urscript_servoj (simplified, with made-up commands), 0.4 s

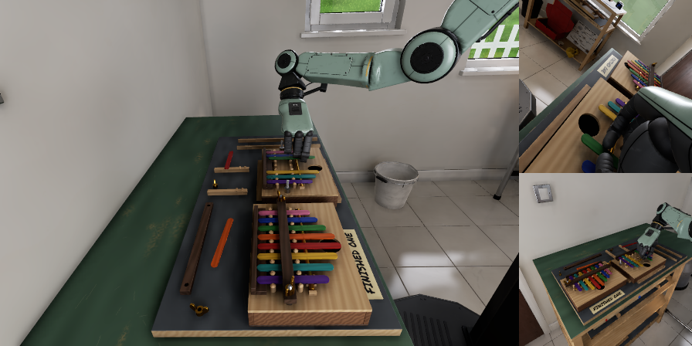R joints 19 26 62 30 -111 -122, 545 -72 69, 0 0 -100, -32 95 0, 1, tips 22 41 129, 24 69 131, 8 53 78, -13 50 69. Torso joints 797. Camera 431 629 434, 28 -82 -50, -95 -30 -3
servoj([0.3346, 0.4602, 1.0865, 0.5299, -1.9300, -2.1364])
rq_move(252)
set_thumb([0.022, 0.041, 0.129])
set_index([0.024, 0.069, 0.131])
set_middle([0.008, 0.053, 0.078])
set_ring([-0.013, 0.050, 0.069])
set_torso([0.797])

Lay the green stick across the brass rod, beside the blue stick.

servoj([0.3267, 0.4768, 1.0577, 0.5304, -1.9140, -2.1361])
rq_move(254)
set_thumb([0.023, 0.045, 0.127])
set_index([0.025, 0.066, 0.129])
set_middle([0.008, 0.053, 0.079])
